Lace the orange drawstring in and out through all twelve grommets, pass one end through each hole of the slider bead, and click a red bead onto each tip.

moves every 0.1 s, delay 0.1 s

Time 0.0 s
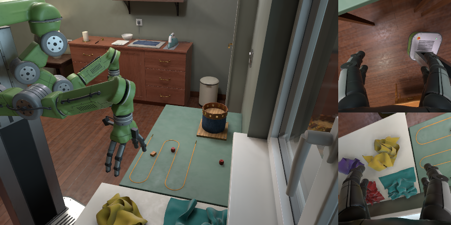C529 R467638423500600500552500585126t518426647i518574647m482574647r482426647e392591437 L428660582500600500448500415126t518574647i518426647m482426647r482574647e372620535

R498499500 L499499500
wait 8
L499499500
L506499506
L515499513
L526499523
L535500531
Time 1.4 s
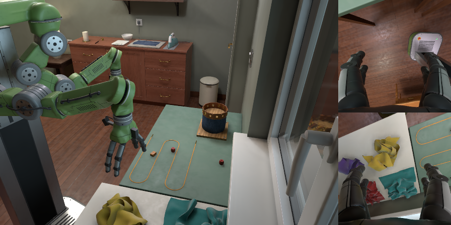C529 R467638423500600500552500585126t518426647i518574647m482574647r482426647e392591437 L431660585500600500448500415126t518574647i518426647m482426647r482574647e375620537

L542499537
L546499540
L544498538
L538498533
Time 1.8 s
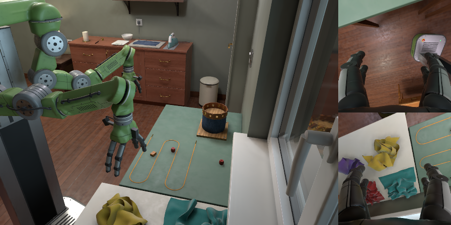C529 R467638424500600500552500585126t518426647i518574647m482574647r482426647e392591437 L447660599498600499448499415126t518574647i518426647m482426647r482574647e391619551

L528497525
L519497517
L509498509
hold
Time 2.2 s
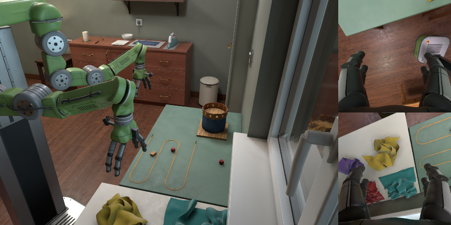C529 R467638424500600500552500585126t518426647i518574647m482574647r482426647e392591437 L461660610499600499448499415126t518574647i518426647m482426647r482574647e404616562

hold
hold
hold
hold
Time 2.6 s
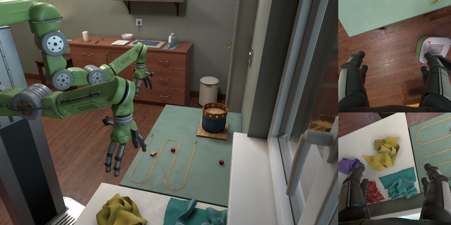C529 R467638423500600500552500585126t518426647i518574647m482574647r482426647e392591437 L461660611500600500448500415126t518574647i518426647m482426647r482574647e404616562

L498499500
hold
L497498499
hold
hold
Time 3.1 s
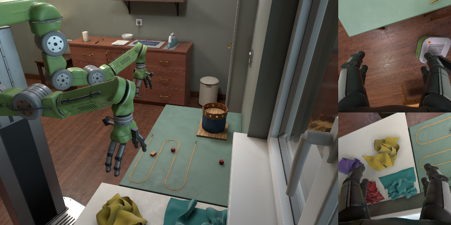C529 R467638424500600500552500585126t518426647i518574647m482574647r482426647e392591437 L461660611500600500448500415126t518574647i518426647m482426647r482574647e404617562

L499499500
R499499499499499499500
R501499498497498499500
R502499497493497498500
R505498495489495496500
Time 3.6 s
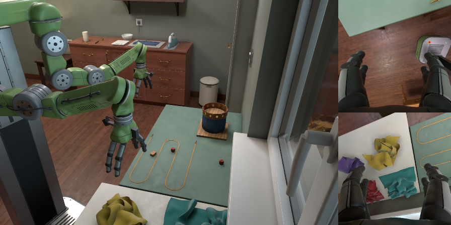C529 R467638423500600499552501586126t518426647i518574647m482574647r482426647e392591438 L461660611500600500448500415126t518574647i518426647m482426647r482574647e404617562

R507496494484492495500
R510491492480490494500
R512486493476488493500e497515519 Le501499500
R514479494473487491500e495518521
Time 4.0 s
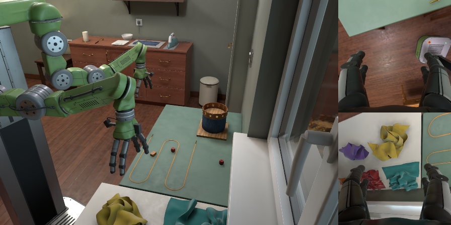C529 R471637420508597478543516589126t518426647i518574647m482574647r482426647e391594442 L461660611500600500448500415126t518574647i518426647m482426647r482574647e404617562

R515471496469485491500
R515459499465484490500
R511452502461484491500
R503456500457484498500
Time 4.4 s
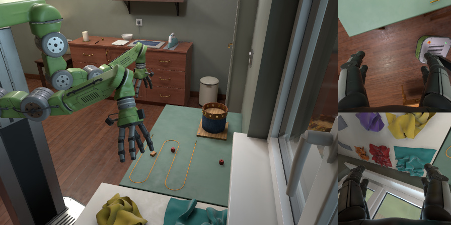C529 R478627417524582449530544585126t518426647i518574647m482574647r482426647e388601451 L461660611500600500448500415126t518574647i518426647m482426647r482574647e404616562

R495471493452484510500
R490487486447485523500
R489498488442486533500
R491501498438487540500
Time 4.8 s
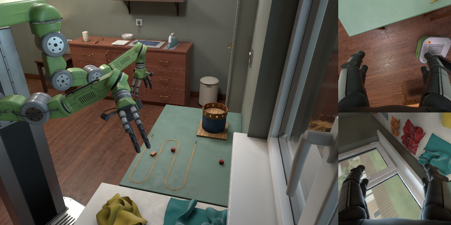C529 R479611414538536415504591540126t518426647i518574647m482574647r482426647e381610458 L461660611500600500448500415126t518574647i518426647m482426647r482574647e404616562

R495503515435488545500
R500507533430489548500
R505516551426488549500
R509525561428487545500
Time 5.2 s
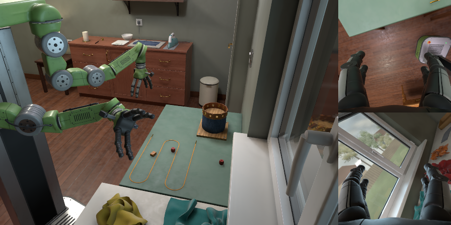C529 R478610419550482415448572454126t518426647i518574647m482574647r482426647e370623459 L461660611500600500448500415126t518574647i518426647m482426647r482574647e404616562

R513521552443485533500
R517505531465482520500
R519491514482480512500
R517487507490480511500
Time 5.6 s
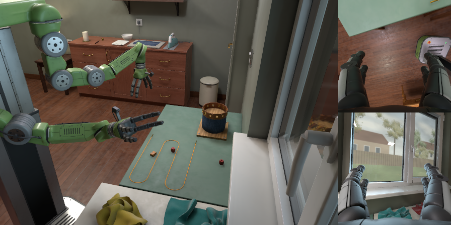C529 R484616441579459455447489416126t518426647i518574647m482574647r482426647e359631457 L461660611500600500448500415126t518574647i518426647m482426647r482574647e404616562

R513490506492481512500
R508493505493482513500
R503497503493483514500
R498500501493484516500
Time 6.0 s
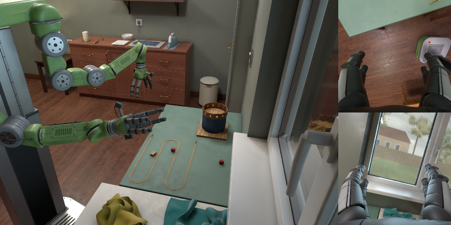C529 R491612444592467479470473409126t518426647i518574647m482574647r482426647e355630452 L461660611500600500448500415126t518574647i518426647m482426647r482574647e404616562

R494504498493486518500
R490507496494488519500
R486510493494490519500
R481512490494491519500
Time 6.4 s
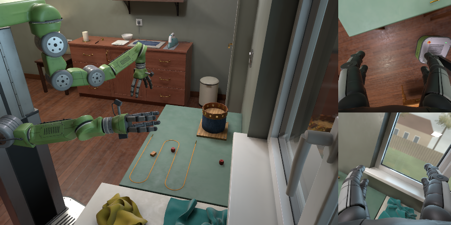C529 R490614445600492503500459409126t518426647i518574647m482574647r482426647e351627449 L461660611500600500448500415126t518574647i518426647m482426647r482574647e404616562

R478514487494493520500
R475514484494495521500
R472514481494497521500
R469515480493498520500
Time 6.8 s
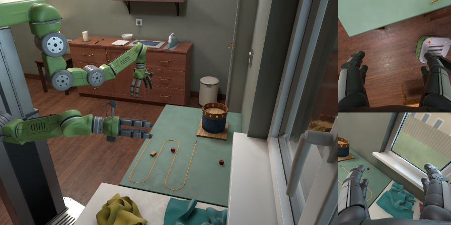C529 R482621441597520513521454414126t518426647i518574647m482574647r482426647e346621446 L461660611500600500448500415126t518574647i518426647m482426647r482574647e404616562

R468517481489498520500
R467520483483498521500
R467521485479498521500
R467521484477498520500
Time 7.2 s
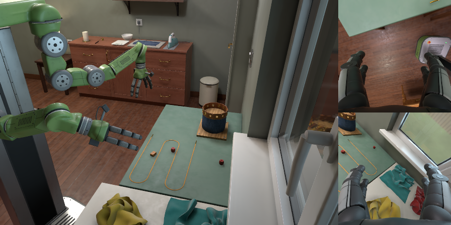C529 R469629433587548510537449422126t518426647i518574647m482574647r482426647e341617445 L461660611500600500448500415126t518574647i518426647m482426647r482574647e404616562

R467517482478498519500
R468513480480498518500
R469509479482499517500
R471506480483500516500
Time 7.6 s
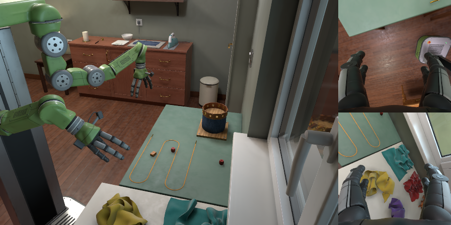C529 R455637425571570494553440440126t518426647i518574647m482574647r482426647e338614447 L461660611500600500448500415126t518574647i518426647m482426647r482574647e404616562

R473503482485501514500
R476501484488501512500
R479500486490501510500
R483499488492501508500
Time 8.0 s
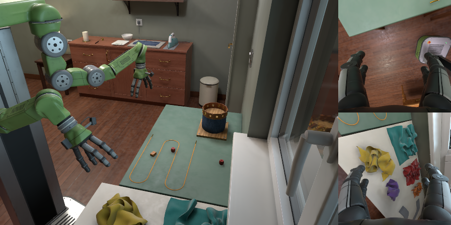C529 R444639417557580478565441452126t518426647i518574647m482574647r482426647e337614447 L461660611500600500448500415126t518574647i518426647m482426647r482574647e404616562

R487499491494501506500
R491499494496501504500
R495499497
hold
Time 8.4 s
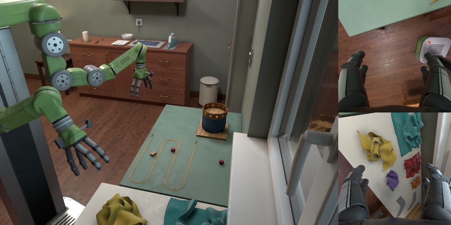C529 R439639413550582471569443457126t518426647i518574647m482574647r482426647e337614447 L461660611500600500448500415126t518574647i518426647m482426647r482574647e404616562

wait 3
R498499500
R497498500
hold
hold
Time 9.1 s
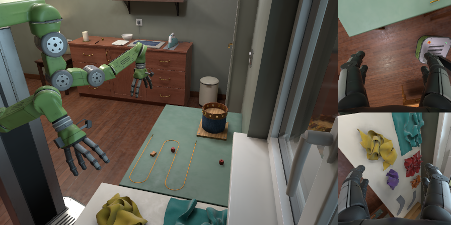C529 R438638413549582470570443457126t518426647i518574647m482574647r482426647e336614447 L461660611500600500448500415126t518574647i518426647m482426647r482574647e404616562

hold
R499500499
L498500501501501500500
L496502503503504501500
L494504505505507502500
L492506508506510503500
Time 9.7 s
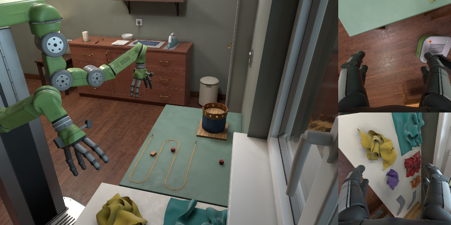C529 R438639413549582470570443457126t518426647i518574647m482574647r482426647e337614447 L461660611499600502446501416126t518574647i518426647m482426647r482574647e404617562

L490507511508513505500
L488508514510517507500
L487509517512521508500
L486508519514523510500
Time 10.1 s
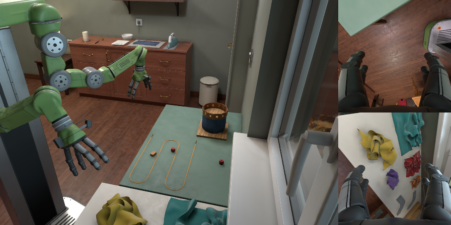C529 R438638413549582470570443457126t518426647i518574647m482574647r482426647e336614447 L457663616494599513431505428126t518574647i518426647m482426647r482574647e403619560

Re500500501 L484507521515526513500e493514490
L484504522516529516500e492514489
L484502524517532519500e490514488
Re501500500 L486498524518535522500e488515486
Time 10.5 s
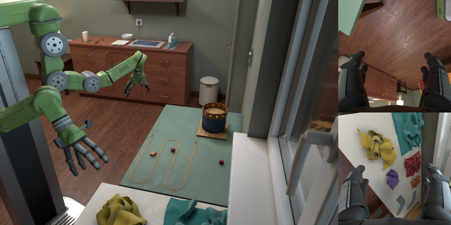C529 R438638413549582470570443457126t518426647i518574647m482574647r482426647e336614447 L452666624487594533412504453126t518574647i518426647m482426647r482574647e400623557

L488494524519537526500e487515485
L490489522520538530500e485514484
Re501501500 L494486519521540535500e483515483
L499480515522541539500e480515482
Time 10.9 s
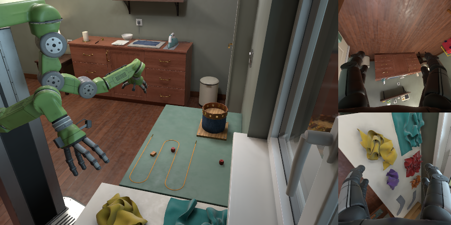C529 R438639413549582470570443457126t518426647i518574647m482574647r482426647e337614447 L447664636483573566404472505126t518574647i518426647m482426647r482574647e395629551

Re501500500 L504476510523541543500e478515482
Re500499500 L509474503525541548500e476515481
L516471494528540552500e474512481
L522471484530539555500e472510481
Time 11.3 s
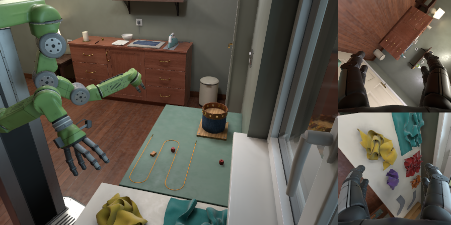C529 R438638413549582470570443457126t518426647i518574647m482574647r482426647e337614447 L449654642495541591451419533126t518574647i518426647m482426647r482574647e386635544

Re500500500 L527472474533537557500e470510481
L532474464537535557500e469508482
L537477454541534556500e470505484
L540484445543533554500e471503486
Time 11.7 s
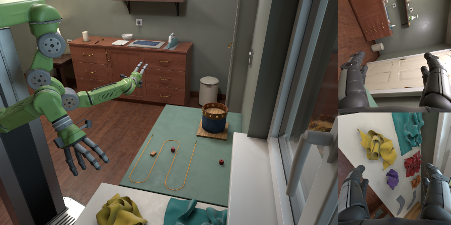C529 R438638413549582470570443457126t518426647i518574647m482574647r482426647e337614447 L461642632528506596537407495126t518574647i518426647m482426647r482574647e375638537

L542490437545533551500e475501488
L543496432545533545500e480499491
L543503428542533539500e486498495
L541509427538534533500
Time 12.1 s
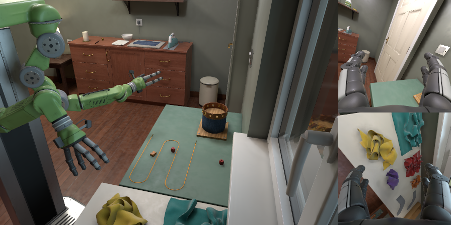C529 R438638413549582470570443457126t518426647i518574647m482574647r482426647e337614447 L479637607570489570566474430126t518574647i518426647m482426647r482574647e365638532

L539513426532536527500
L536517425526537523500
L531517424518537519500
L525516423512537517500
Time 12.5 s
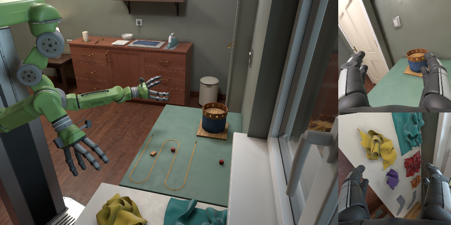C529 R438639413549582470570443457126t518426647i518574647m482574647r482426647e337614447 L497643576596501526525534409126t518574647i518426647m482426647r482574647e364636532

L517515423508537516500
L509513424505537516500
L501509427503536515500
L492507431503534515500
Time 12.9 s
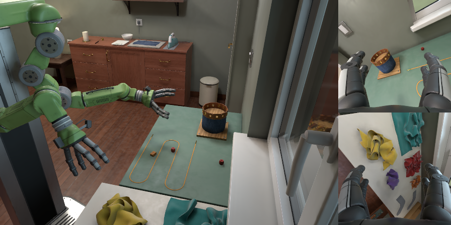C529 R438639413549582470570443457126t518426647i518574647m482574647r482426647e337614447 L505650543595523479470546416126t518574647i518426647m482426647r482574647e371635535

L484506436504533516500
L477505444505532516500
L473504453507531515500
L469503461508529514500
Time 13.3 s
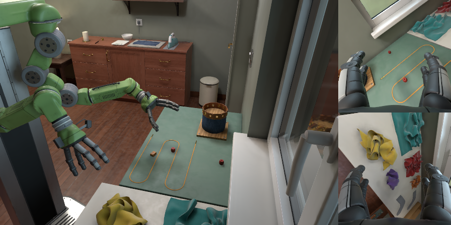C529 R438638413549582470570443457126t518426647i518574647m482574647r482426647e336614447 L499654516570543443429540442126t518574647i518426647m482426647r482574647e379632537

L467502469510528513500
L466502476511526512500
L467500484512525511500
L469499491512523510500
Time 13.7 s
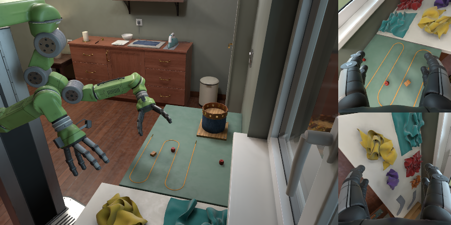C529 R438638413549582470570443457126t518426647i518574647m482574647r482426647e336614447 L485657502536562430407531479126t518574647i518426647m482426647r482574647e386627537

L471498496513522509500
L474498501513520507500
L477497505513518506500
L481496508513517505500
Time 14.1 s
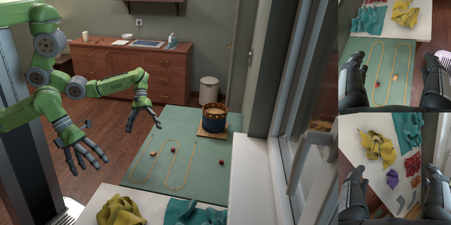C529 R438638413549582470570443457126t518426647i518574647m482574647r482426647e336614447 L474657500510575435403521509126t518574647i518426647m482426647r482574647e392621536

L484495509513516504500
L487495511513514503500
L489495511512512502500e508490497
L492494512511511501500e509493497
